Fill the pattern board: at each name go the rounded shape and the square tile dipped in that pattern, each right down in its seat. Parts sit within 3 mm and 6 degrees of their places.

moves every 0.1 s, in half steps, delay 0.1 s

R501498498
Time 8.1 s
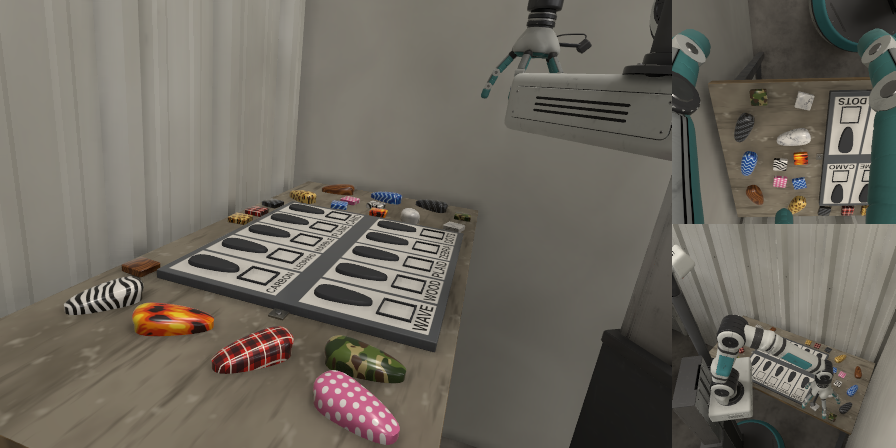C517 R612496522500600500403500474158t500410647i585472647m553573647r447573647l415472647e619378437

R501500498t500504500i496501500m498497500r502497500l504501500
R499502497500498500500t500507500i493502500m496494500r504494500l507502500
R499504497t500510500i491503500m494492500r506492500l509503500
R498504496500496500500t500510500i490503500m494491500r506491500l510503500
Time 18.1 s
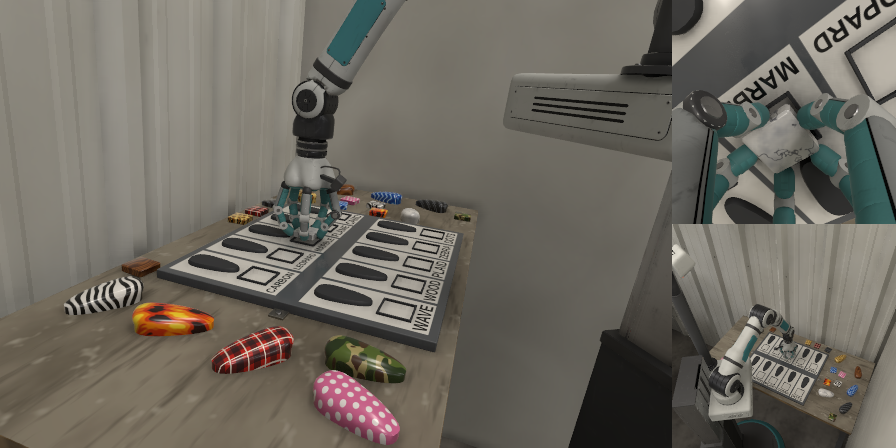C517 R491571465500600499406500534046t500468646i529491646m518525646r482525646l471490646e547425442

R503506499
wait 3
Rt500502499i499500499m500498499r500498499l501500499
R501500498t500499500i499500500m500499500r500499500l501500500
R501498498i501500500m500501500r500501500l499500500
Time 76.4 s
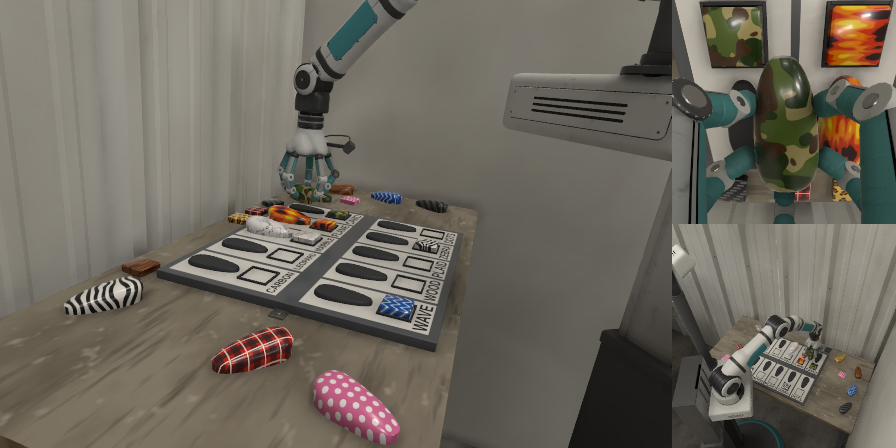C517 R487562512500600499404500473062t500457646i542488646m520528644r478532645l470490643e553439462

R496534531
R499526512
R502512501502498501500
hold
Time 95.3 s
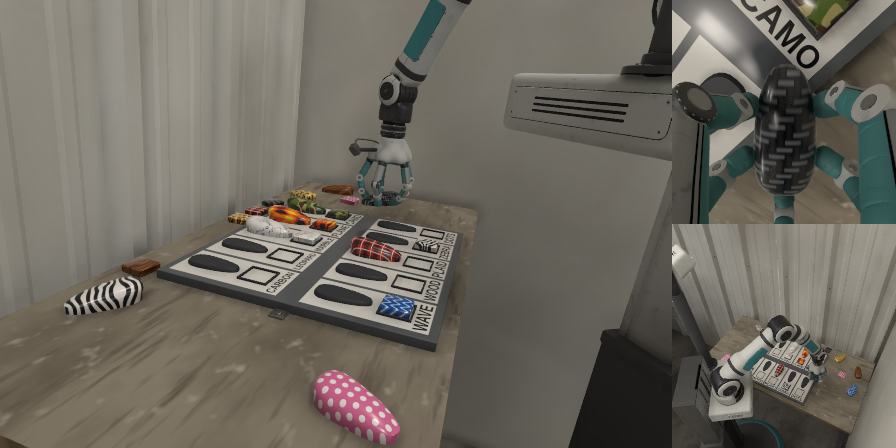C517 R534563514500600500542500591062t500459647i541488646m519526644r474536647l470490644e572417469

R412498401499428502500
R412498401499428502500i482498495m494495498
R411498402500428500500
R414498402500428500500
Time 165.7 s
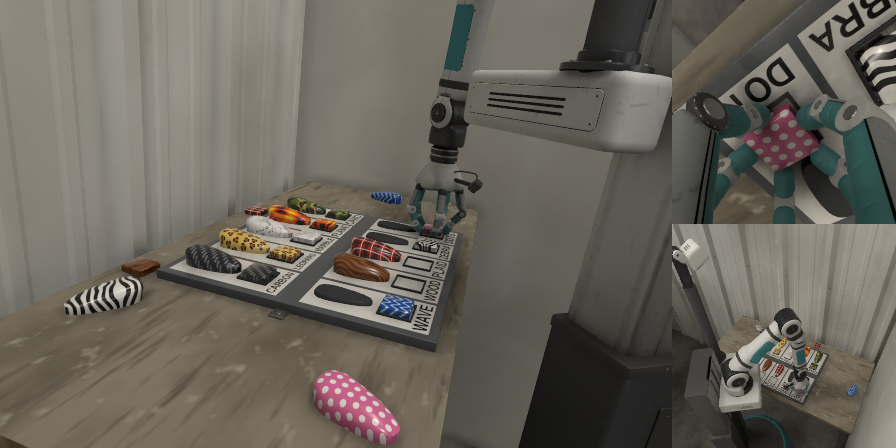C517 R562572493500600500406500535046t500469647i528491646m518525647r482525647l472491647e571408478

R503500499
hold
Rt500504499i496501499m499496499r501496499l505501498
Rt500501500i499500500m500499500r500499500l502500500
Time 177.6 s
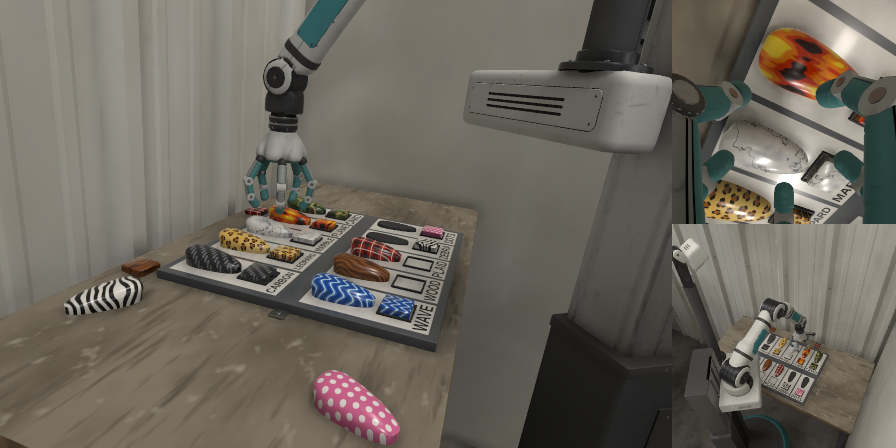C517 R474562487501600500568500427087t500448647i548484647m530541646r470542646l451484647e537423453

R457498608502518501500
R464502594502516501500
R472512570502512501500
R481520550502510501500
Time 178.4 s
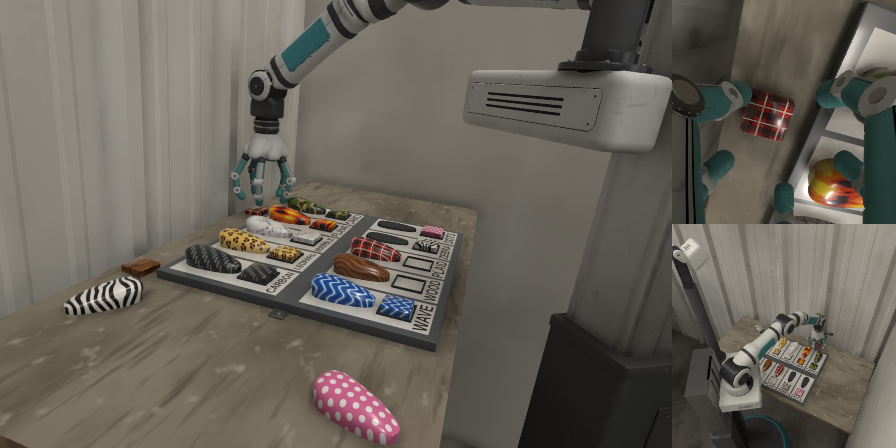C517 R463568514501600500555500417087t500448647i548484647m530541646r470542646l452484647e535450467

hold
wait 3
R503496495
hold
hold
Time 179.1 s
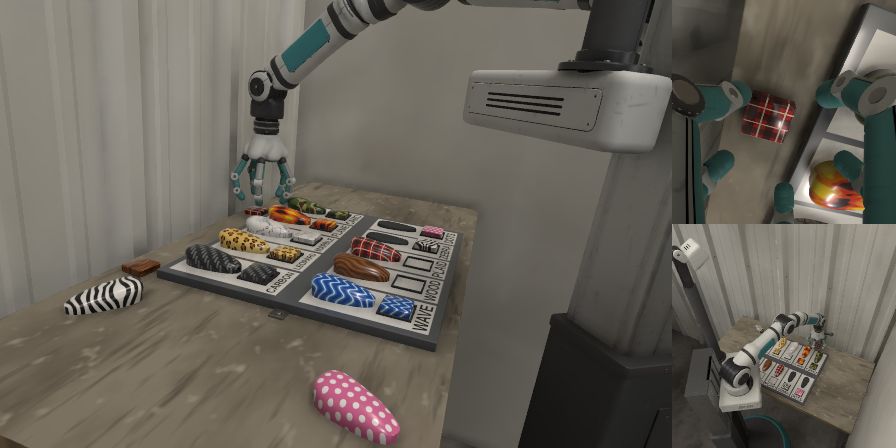C517 R462568514500600500555500417087t500448647i548484647m530541646r470542646l452484647e535450467

hold
Rt500499500i496501500m498498501r503497500l498500500
hold
Rm496494499r502497501
Rt500499500i496502500m496494499r502496500
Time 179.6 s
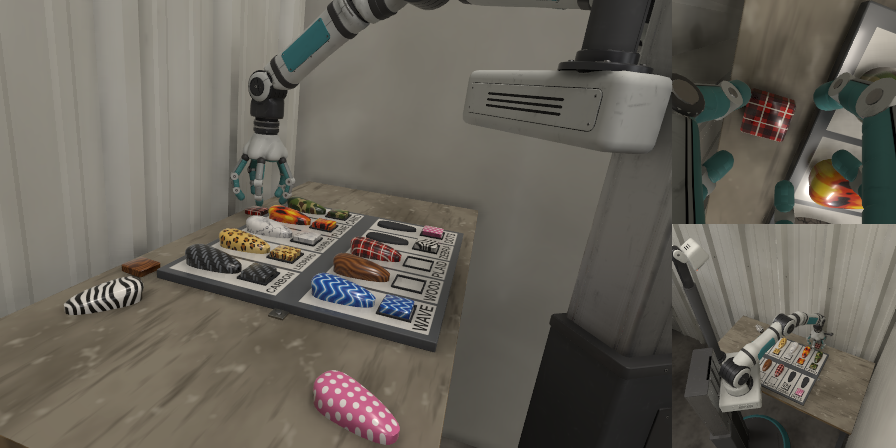C517 R462568514500600500555500417084t500448647i546485647m529540647r472540647l450484647e535450467

Rm496494499r502496500
Ri496502501m496495499r503496500
Ri496501500m496495498r503496500
Ri496501500m496495498r503496500
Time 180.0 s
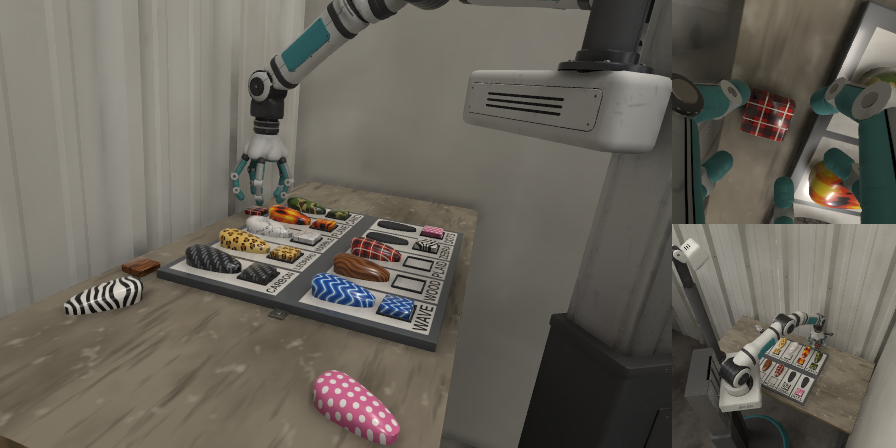C517 R462568514500600500555500417076t500447647i542486647m524533646r474536647l450484647e535450467

Ri495501500m496495498r503496500
Ri496501500m496495498
Ri496501500m496495498
Ri497501500m496495498
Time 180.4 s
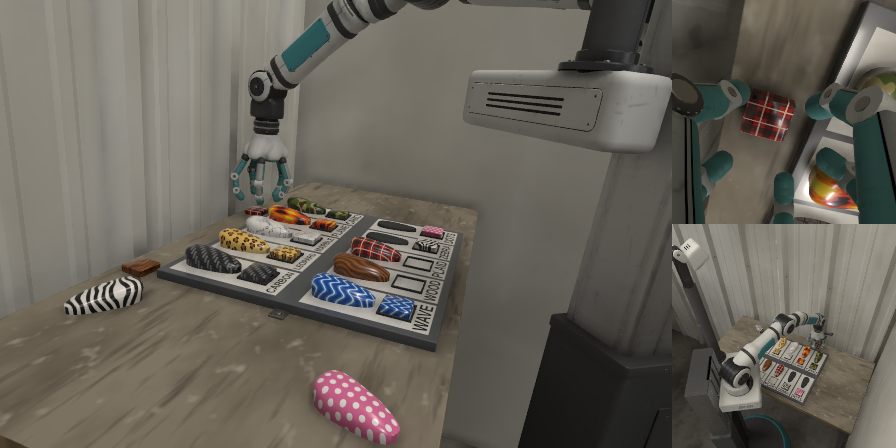C517 R462568514500600500555500417067t500447647i537488647m519527643r477531647l450484647e535450467

Rm495493497
Rm495493496
R501498498499502502500m495493496
R501500498m495493496
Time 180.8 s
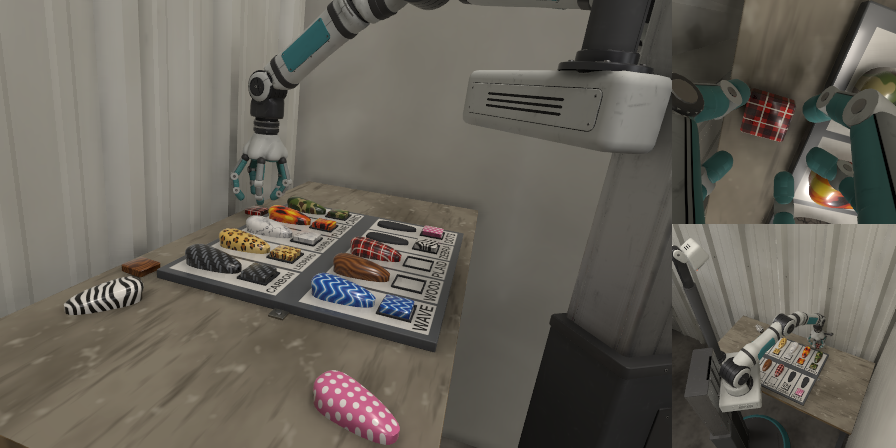C517 R462568514500600500555500417062t500447647i535488647m514520640r477531647l450484647e535450467

R500502500m496493496
R500504500m496493496
R501504498m496494495
R502506497m495494495
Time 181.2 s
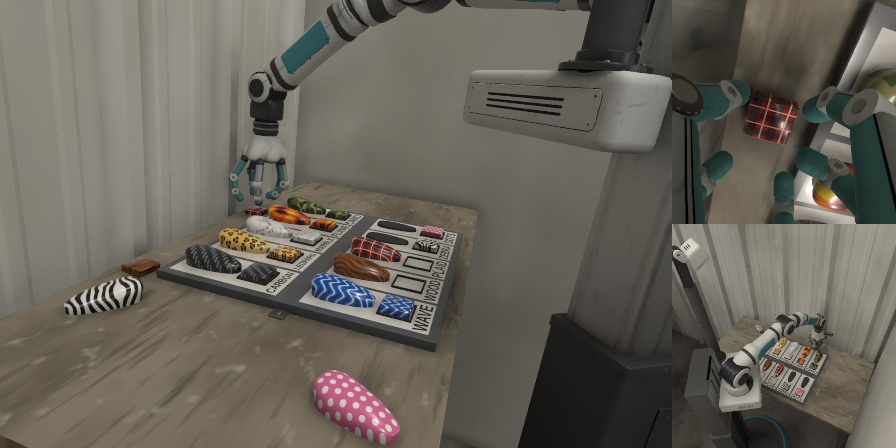C517 R462569515500600500555500416055t500447647i535488647m510513635r477531647l450484647e535452467

R501508498m495494495
R503510499m496494495
R503510499m496494494
R503510499m496495494
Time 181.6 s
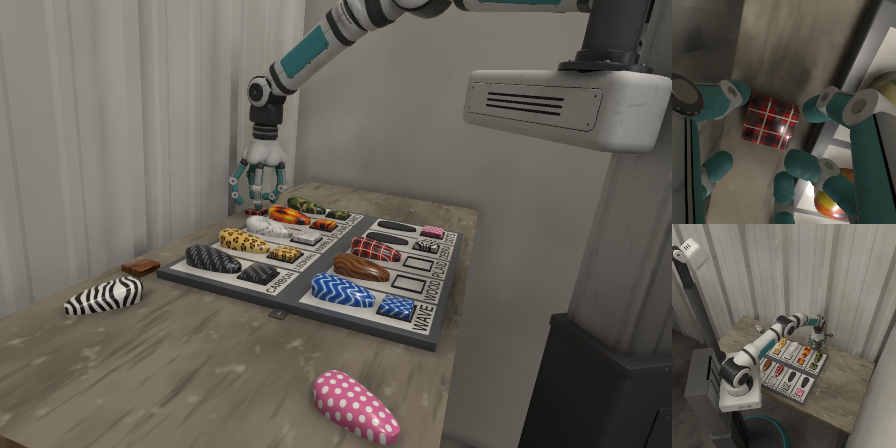C517 R462572515500600500555500416049t500447647i535488647m504505629r477531647l450484647e535454467

R504510498m496495494
R504510498m496495494
R503508499m497495494
R503508499m497495494
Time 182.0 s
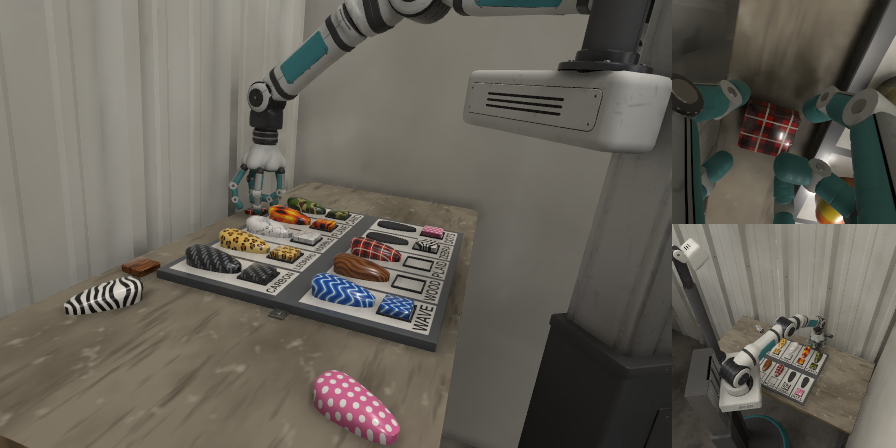C517 R462574514500600500555500416045t500447647i535488647m500500622r477531647l450484647e534456467

R504508498m497496493
Rm497496493
R501500498m497496493
R501498498m497496493
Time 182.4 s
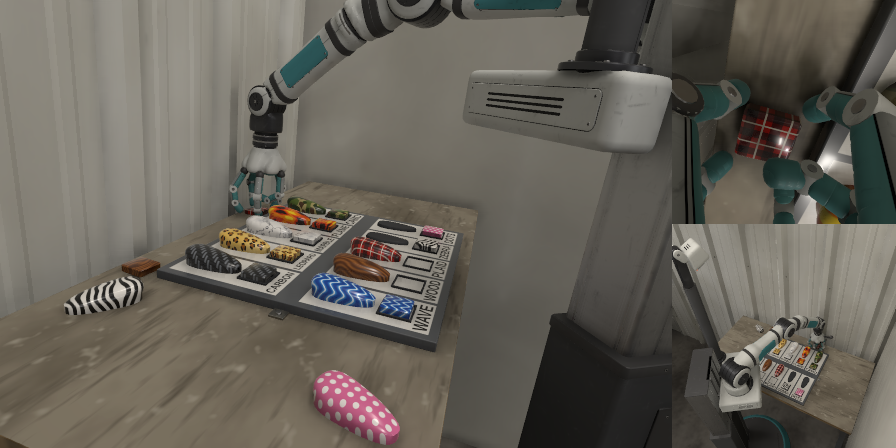C517 R462576515500600500555500416049t500447647i535488647m497495615r477531647l450484647e534458467

Rm497497493
Rm497497493
Rm498497494
Rt500511500m498497499l507502500
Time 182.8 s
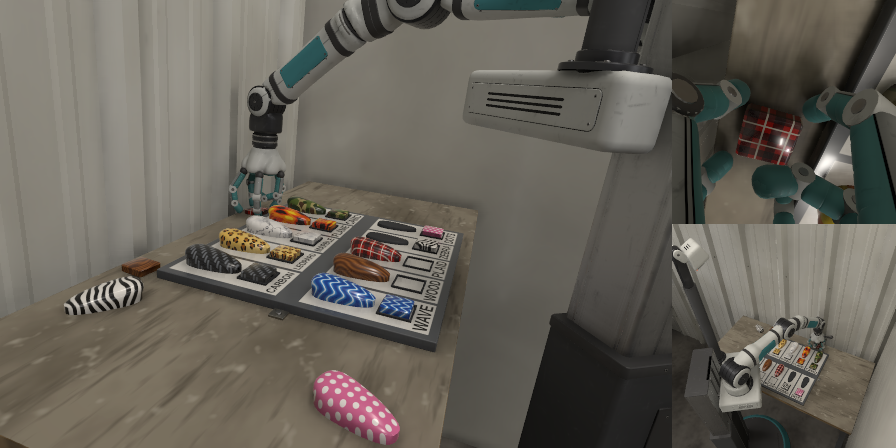C517 R462576515500600500555500416052t500447647i535488647m493491607r477531647l450484647e534458467

Rt500510501m498497495l506502501
Rt500510501m498497495
Rt500510500m498497494l506502501
Rt500509500m498497495l507502500
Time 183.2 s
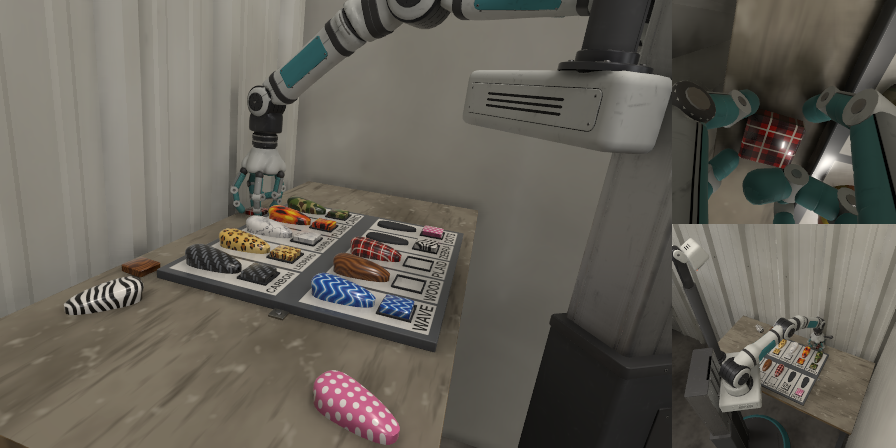C517 R462576515500600500555500416048t500459647i535488647m491487601r477531647l456486648e534458467

R504498498t500506499m498497495l507502499
Rm498497495l507502499
Rm498498495l507502499
Rm499498496
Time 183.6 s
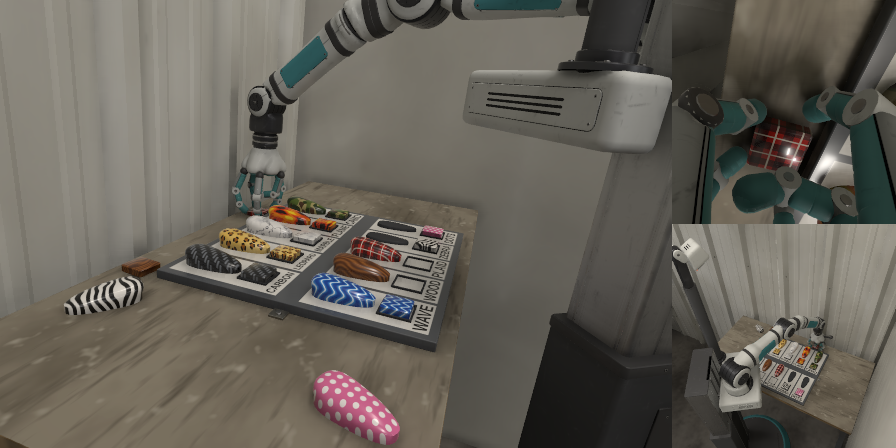C517 R462576514500600500555500416046t500465647i535488647m488484596r477531647l464488647e534458467

Rl503501500
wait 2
Rt500502500i496501501r502497501l502501500
hold
Rt500502500r502497501
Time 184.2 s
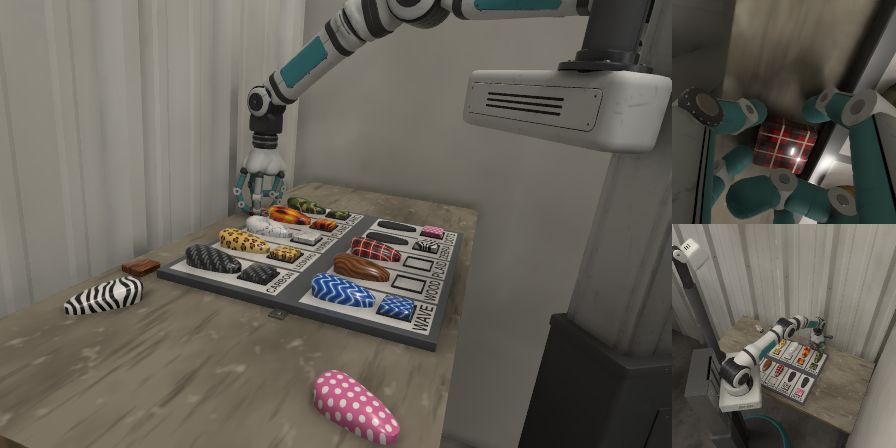C517 R462576514500600500555500416046t500466646i534489647m488483593r478530647l467489647e534458467

Ri496502501r502497501
Ri495502500r503497501
Ri495502500r503496500
Ri493502499r504495499
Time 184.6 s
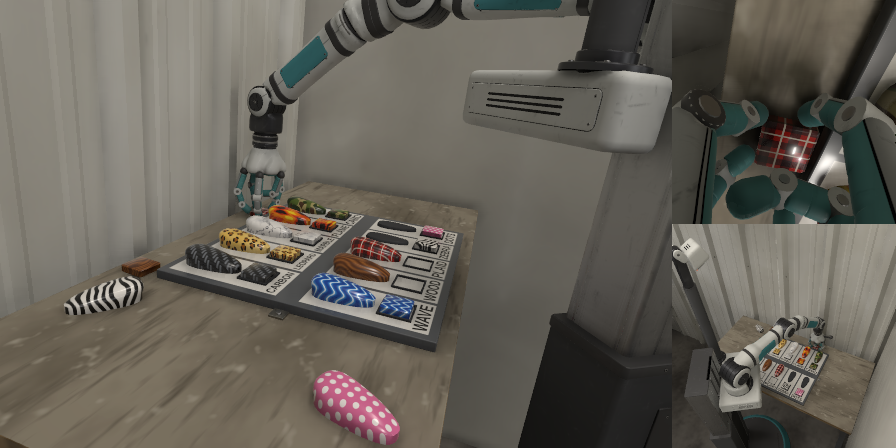C517 R462576514500600500555500416042t500467647i528491648m488483593r481527649l469490647e534458467

Rt500501500i493502499r504494499
Rt500502500i493503498
Rt500503500i492503497
Rt500504499i491504496
Rt500505498
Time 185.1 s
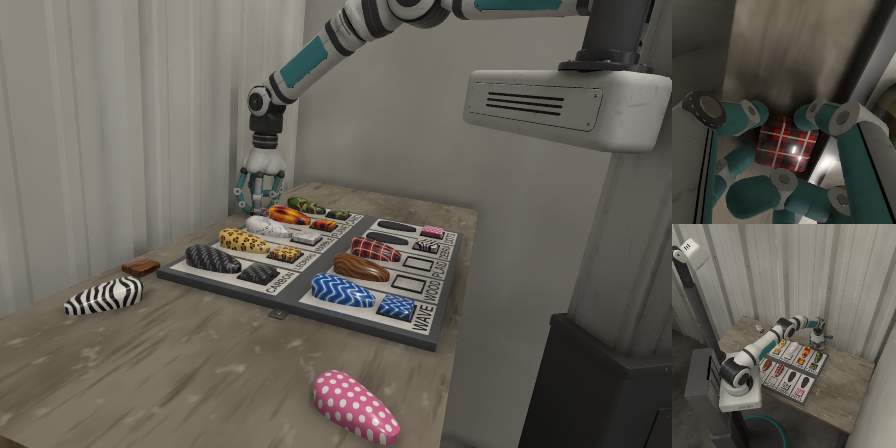C517 R462576515500600500555500416041t500467647i525491648m488483593r481526649l469490647e534458467

R503496499i492504496
R503484499
R504468498
R506448494
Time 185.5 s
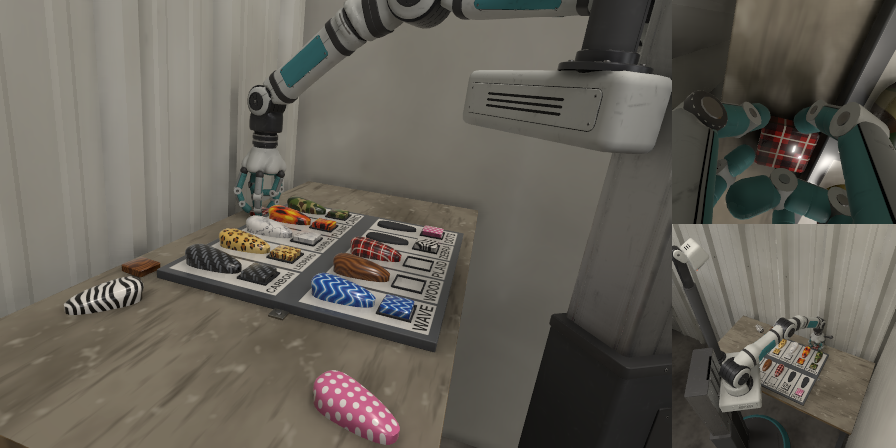C517 R462575515500600500555500416041t500469646i524493647m488483593r480527650l469490647e534457467

R512436489
R527436477
R546446463
R566466448
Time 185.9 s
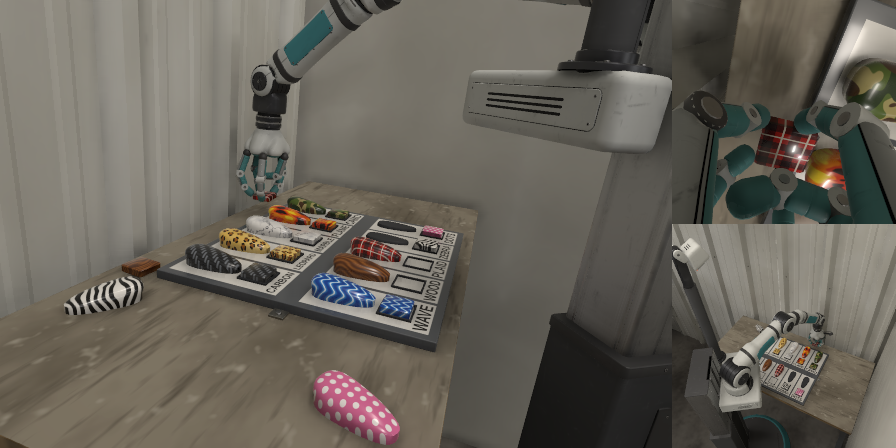C517 R466562511499600500555500416041t500469646i524493647m488483593r480527650l469490647e537437465

R582486435
R594496423
R602498416
R607498412
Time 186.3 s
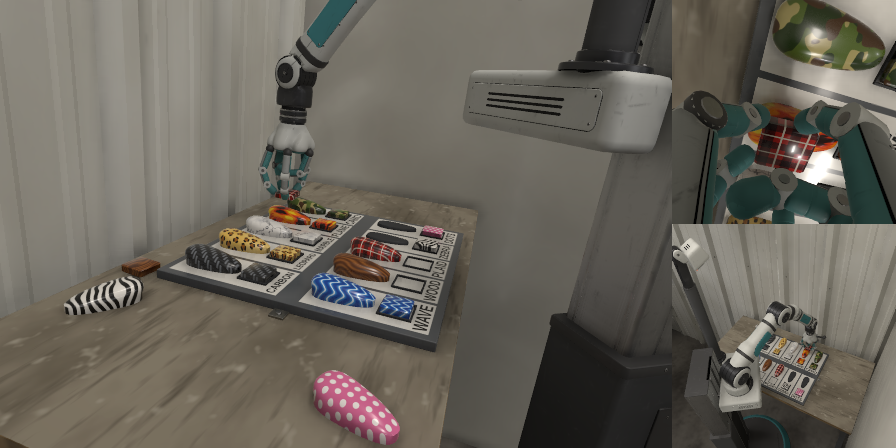C517 R480559499499600500555501416041t500469646i524493647m488483593r480527650l469490647e541423461

R607498412
R605498414
R605500414
R605500414
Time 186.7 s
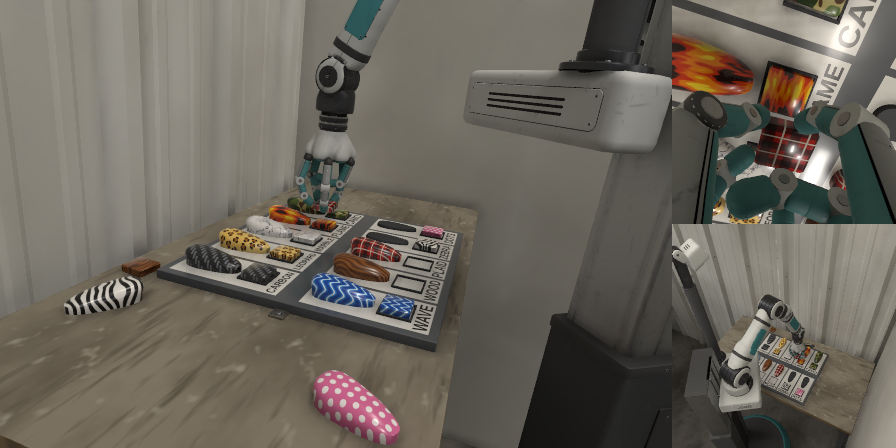C517 R503559481499600500555501416041t500469646i524493647m488483593r480527650l469490647e548408454

R605498414499498497500
R604498416
R603500417
R594506423
